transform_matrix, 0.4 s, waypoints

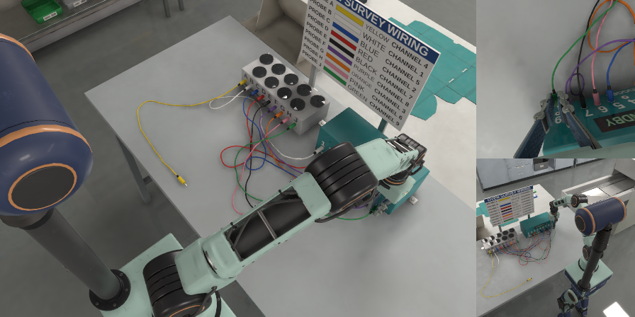R 611 -75 59, 1 -1 -100, 0 100 -1, 10. Base. Camera -12 -254 1134, 33 43 -84, 78 -63 -2
matrix: -1.000 0.004 0.006 0.611 0.004 1.000 -0.006 -0.075 -0.006 -0.006 -1.000 0.059; gripper: 0.010
base: 0.000 0.000 0.000

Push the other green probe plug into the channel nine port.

matrix: -1.000 0.004 0.005 0.618 0.004 1.000 -0.005 -0.080 -0.005 -0.005 -1.000 0.055; gripper: 0.000
